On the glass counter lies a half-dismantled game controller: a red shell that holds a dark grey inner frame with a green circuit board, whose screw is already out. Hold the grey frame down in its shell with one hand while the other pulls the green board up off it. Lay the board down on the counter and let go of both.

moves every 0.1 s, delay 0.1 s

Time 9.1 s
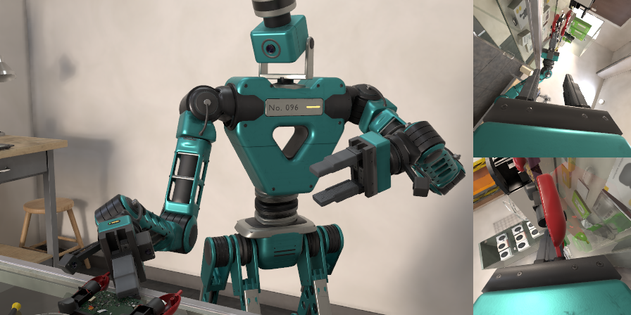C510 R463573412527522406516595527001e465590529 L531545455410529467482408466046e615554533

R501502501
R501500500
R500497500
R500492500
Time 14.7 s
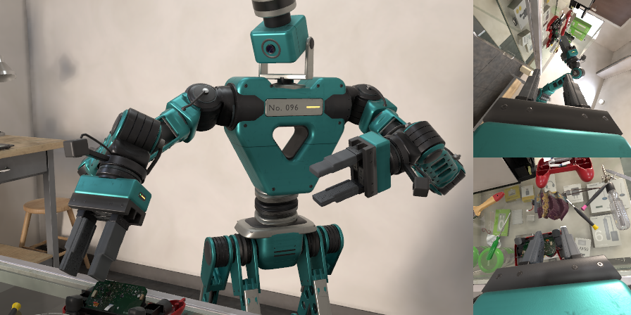C510 R447566409476577441407501538035e431550504 L531545455410529467482408466046e615554533

R497503498
hold
hold
R500500500
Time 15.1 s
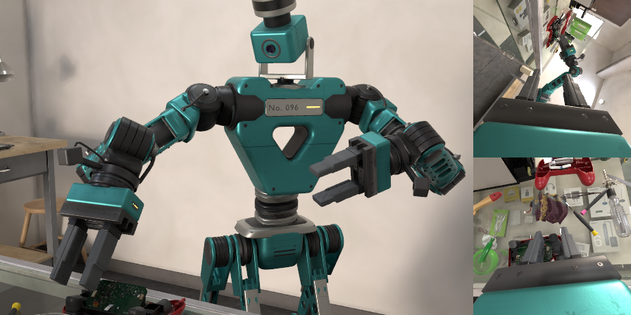C510 R446568408477577441407499536035e431550505 L531545455410529467482408466046e615554533

R500500500499499500500
hold
R500500500500500500500
R500501500
R500505499
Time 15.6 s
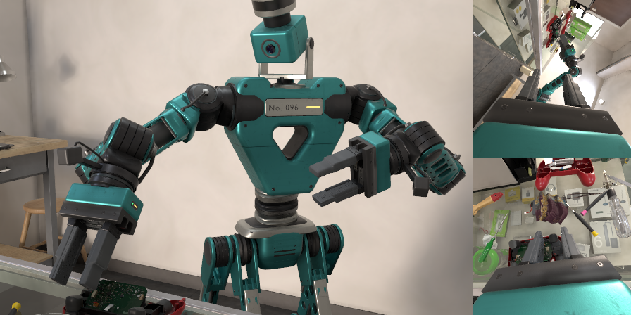C510 R446568408477577440407500536035e431550505 L531545455410529467482408466046e615554533

R499509497
R499510496501500500500
R499508496
R499506497
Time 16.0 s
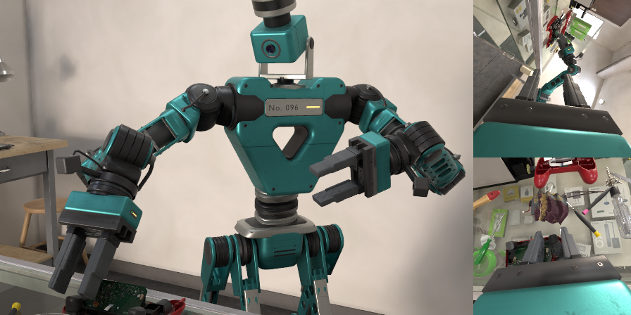C510 R445571407477577441407499536035e432551505 L531545455410529467482408466046e615554533

R499505498
hold
hold
R500500500500500499464
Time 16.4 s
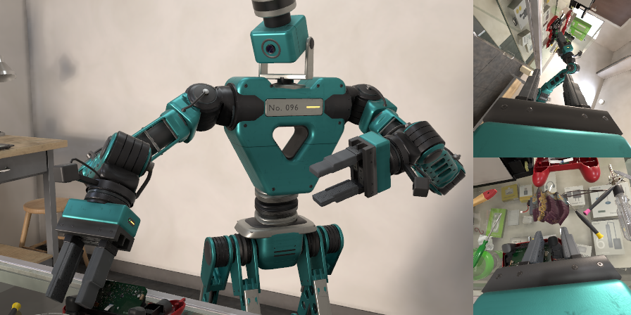C510 R445573406477577441407499536035e432551505 L531545455410529467482408466046e615554533

hold
hold
hold
hold
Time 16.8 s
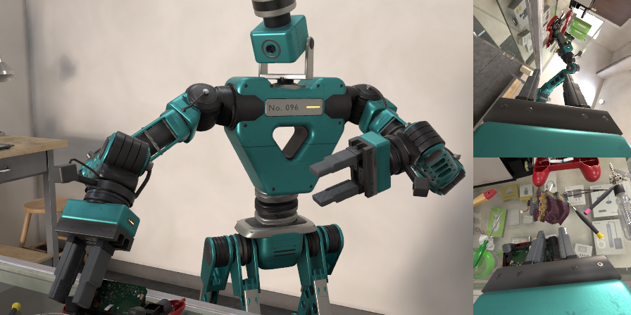C510 R445573406478577441407500536019e432551505 L531545455410529467482408466046e615554533

hold
hold
R500498500
R500497500
R500493500
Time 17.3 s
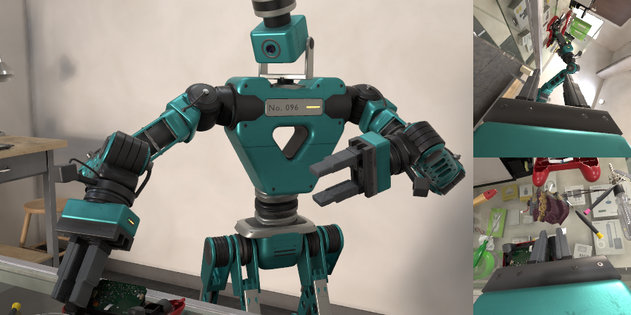C510 R445572406477577441407500536018e432551505 L531545455410529467482408466046e615554533

R500490500
R500488500
R500488501
R501489501
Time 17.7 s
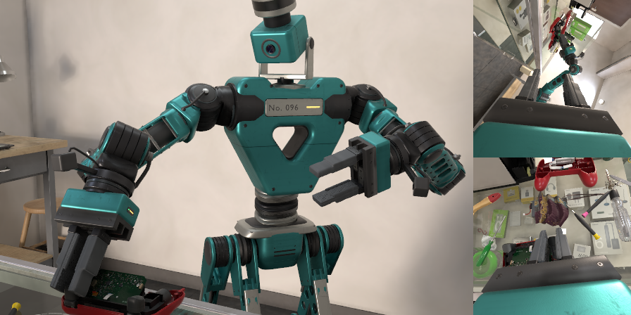C510 R445568406477577441407500536018e432549504 L531545455410529467482408466046e615554533

R500492500
R500495500
hold
hold
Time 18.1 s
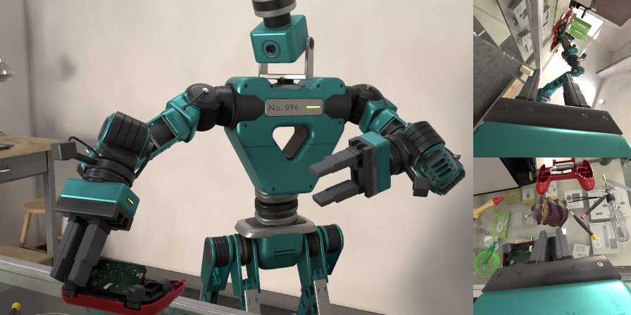C510 R445565406477577441407500536018e432548503 L531545455410529467482408466046e615554533

R500499500
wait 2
R506498504501498499500 L496504500499499500500
R513496509502495498500 L492508499497498501500
R520494515503491497500 L486512499495497501500
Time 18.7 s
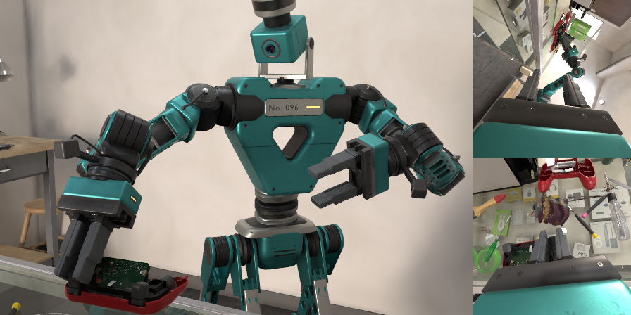C510 R448565408480578441405501532018e432548504 L529547455410528465483407468046e614556534

R525494519504489496500 L482516498493496501500
R528496521504488496500 L478519496492495502500
R529498522505487496500e498504504 L476521495493495502500
R529499523505487496500 L476520495493495502500
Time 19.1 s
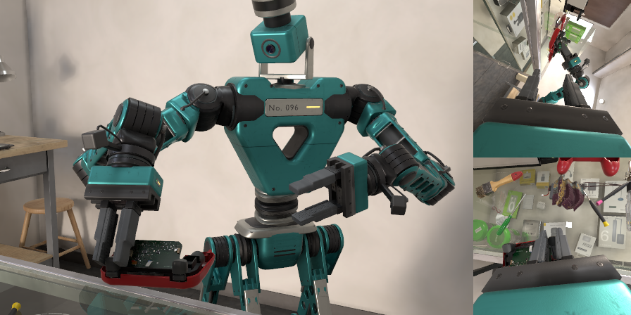C510 R459563417496583444401504514018e429549506 L519555453413522457488404477046e608563536

R529501523505487496500 L478517494494495501500
R526502520505489496500 L481513494495496501500
R522502517504491497500 L483509495
R517501513503493497500 L488507495499499500500
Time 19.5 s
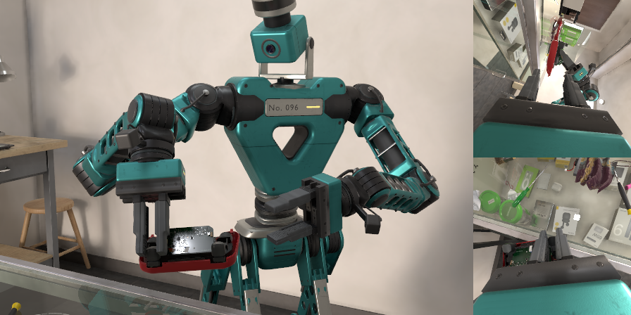C510 R471563426509586450400509498018e429550507 L510561451415517451490402483046e601566536

R511501509502495498500 L492504496499499500500
R506500505501497499500 L495502498
R503500502 L498501498
hold
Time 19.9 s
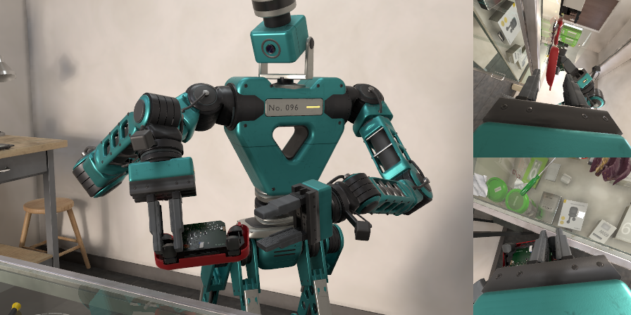C510 R474564428513587452401511493018e429551507 L508563450415516450490402484046e598567535

L500499500
hold
hold
hold
L495501496
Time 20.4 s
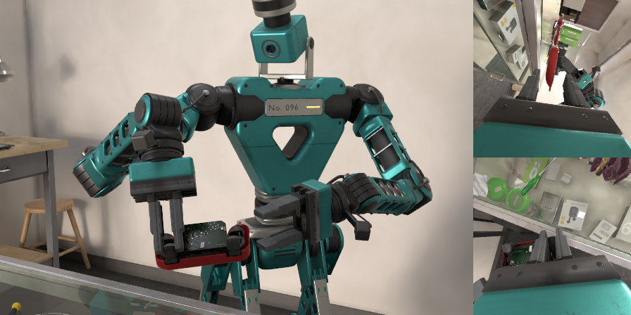C510 R474564428513587452401511493018e429551507 L508563450415516450490402484046e598566535

L490502493
R500500501 L487502492500501500500
L487503492
L488503492
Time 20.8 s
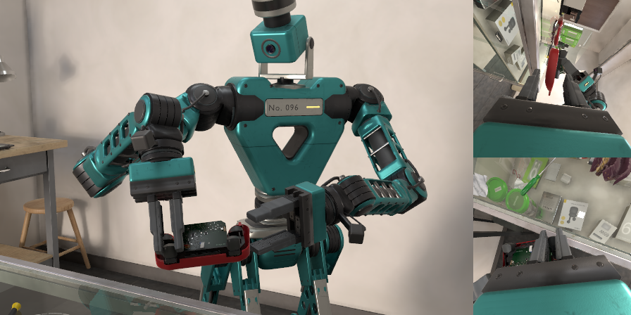C510 R475564428513587452401511493018e429551508 L503563447415516451490402484046e592565533

L489502493
L492501495
L494501497
L497501498
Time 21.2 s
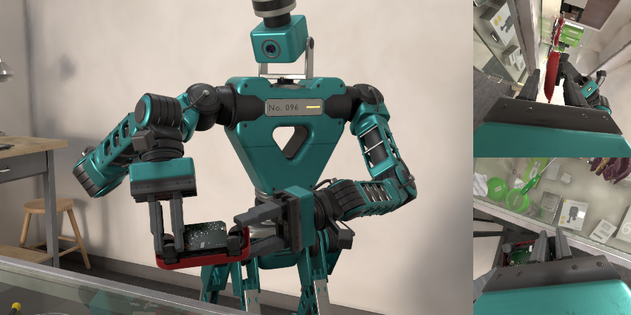C510 R474564428513587452401511493018e429551508 L499564444415516451490402484046e587564532

hold
hold
L500500500500500500460
L500500500500500500460
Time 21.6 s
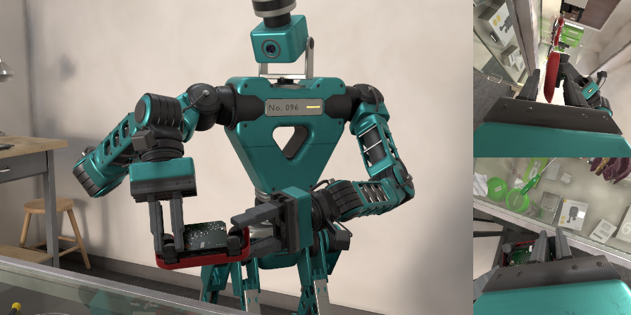C510 R474564428513587452401511493018e429551508 L498564444415516451490402484044e587563531

L500500500500500500460
L500500500500500500465
hold
R501499500500499499500
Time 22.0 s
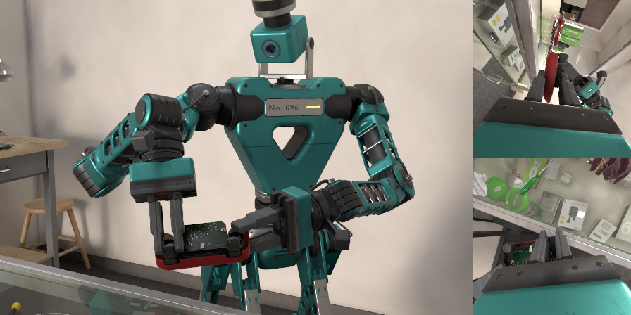C510 R474564428513587452401511493018e429551508 L498564444415516451490402485029e586563531

hold
hold
hold
R500499500
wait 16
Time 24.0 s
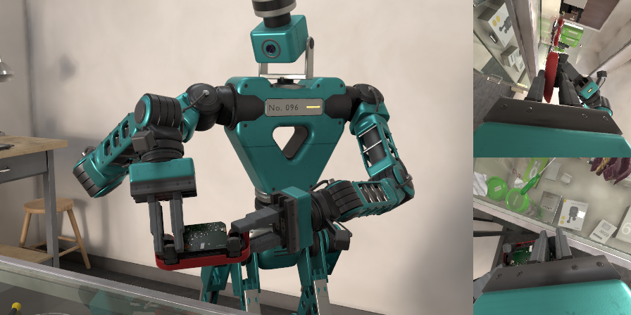C510 R475564428513587452401511492018e429551507 L498564444415516450490402485029e586563532

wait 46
R500499500500500500513
hold
hold
hold
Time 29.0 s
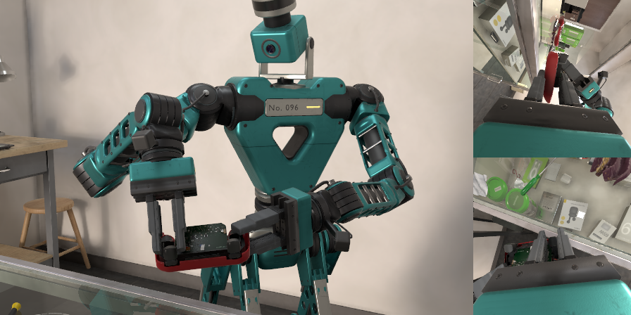C510 R474564428513587452401511493031e429550507 L498565444415517451490402484029e587563531

hold
R500497501
R499492502
R499486503500500499500
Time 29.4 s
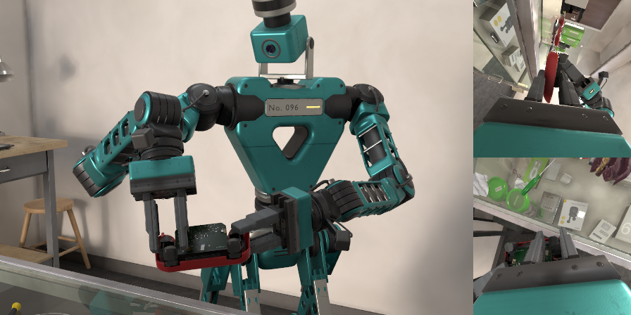C510 R474562428513587452401511493031e429550507 L498565444415517451490402484029e587563531

R499483503500501498500 L500499501
R499484505502504495500
R501487506504508490500
R502491507505510486500
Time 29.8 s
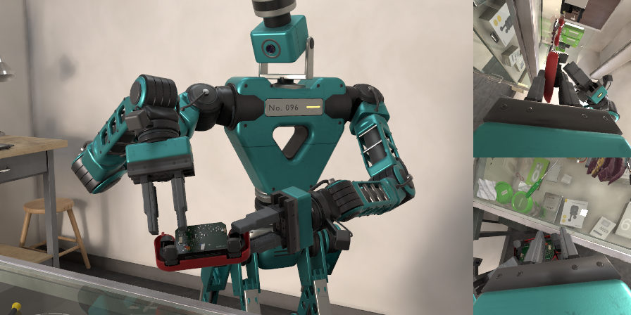C510 R474555431518587453402520499031e429548506 L498565444415517451490402484029e587563531

R503494507505510486495
R503495506505511486500e501508503
R503496506505511486489e502510504
R503496507505510486500
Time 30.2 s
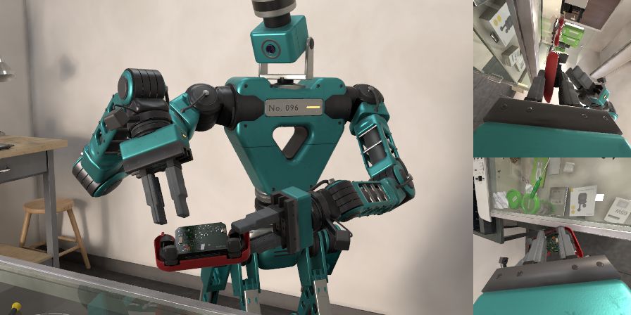C510 R475553433529585456410540517020e429551508 L498565444415517451490402484029e587563531

R504496507505510486494
R504496507505510486500
R504497507505510486495
R504497507505510486500
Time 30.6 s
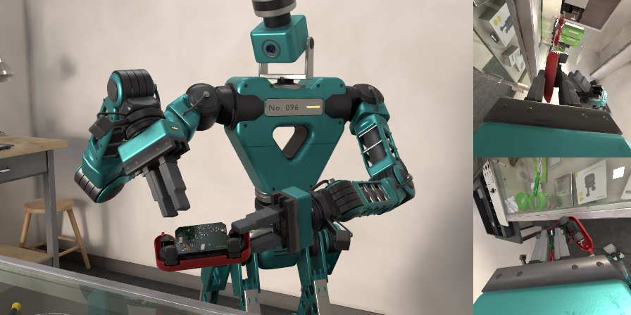C510 R477551437541580456425556534007e429555510 L498565444415517451490402484029e587563531

R505497507505509486500
R505497506505509486500
R505498507505510486500
R505498507505510486500
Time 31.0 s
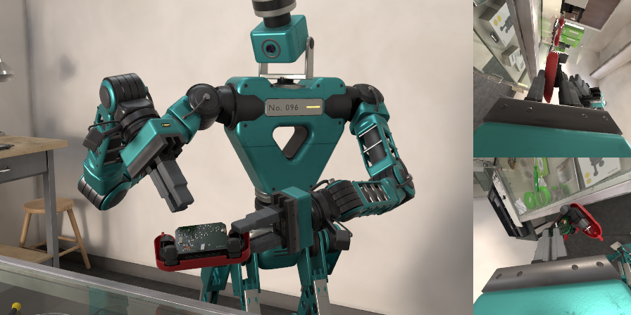C510 R479550440551573455445568549007e430560513 L498565444415517451490402484029e587563531

R505498507505509486500
R505499507506509486500e509517507
R505499507506509486500
R506500506505509485500
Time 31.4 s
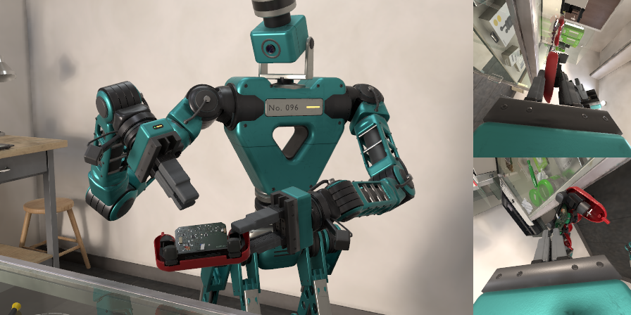C510 R481549443560565453469573561007e433567517 L498565444415517451490402484029e587563531

R506500506505509485500
R505500507505509486500
R505500507505508486500
R505505505504506489500
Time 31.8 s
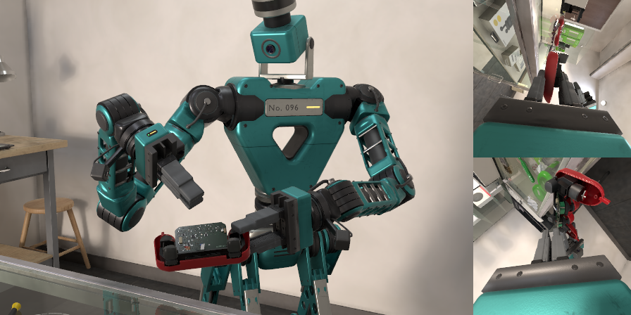C510 R484549446567554449494572569007e438574522 L498564444415517451490402484029e587563531

R505509502502504494500
R504508501501502497500
R502504500
hold
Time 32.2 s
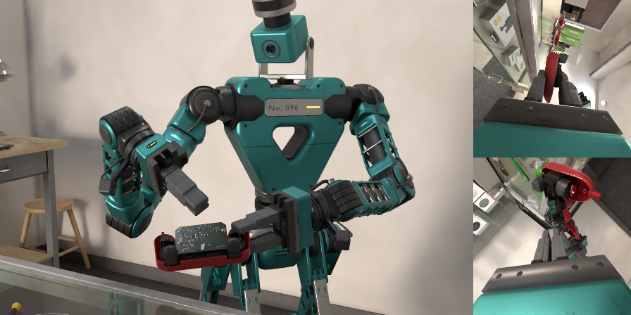C510 R485552446568551447502571571007e440578525 L498564444415517451490402484029e587563531

R501501500500500500500
hold
hold
hold
R501505497
